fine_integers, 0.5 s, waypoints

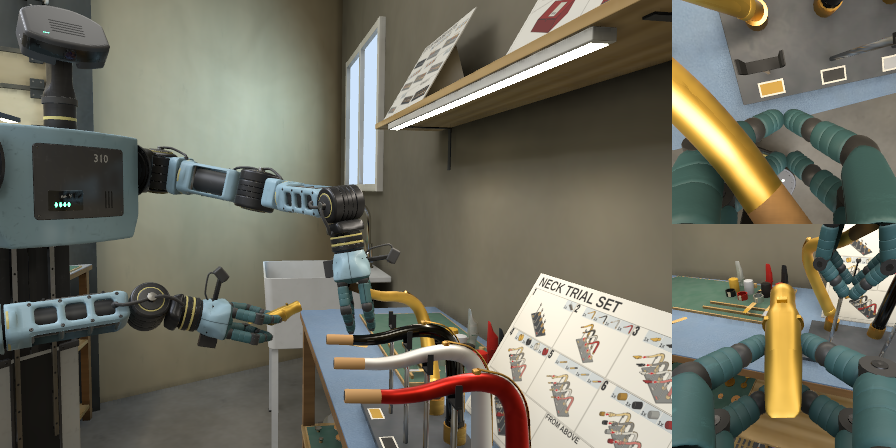R 499 107 166, 62 74 -25, 77 -64 2, 18, tips 18 -18 130, 19 17 130, -19 5 125, -19 -5 125. L 663 159 182, 19 1 -98, 38 -92 7, 0, tips 19 7 130, 19 -8 129, -19 -5 129, -19 9 130. Base. Camera 1046 -660 427, -47 88 -7, 88 47 1
49944,10723,16620,-19333,-9306,-15200,1821,1766,-1753,12998,1857,1688,12986,-1857,461,12529,-1857,-464,12538,66324,15854,18193,30321,6143,2992,0,1861,679,13013,1857,-794,12949,-1857,-529,12909,-1857,929,12990,0,0,0

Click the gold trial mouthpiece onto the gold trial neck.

49952,10752,16624,-19331,-9309,-15201,386,1801,1543,11105,1957,-3016,9083,-1857,-2718,9842,-1857,2620,9849,66295,15848,18066,30749,5556,2951,0,1861,643,13005,1857,-674,12930,-1857,-492,12905,-1857,809,12975,1,15,1
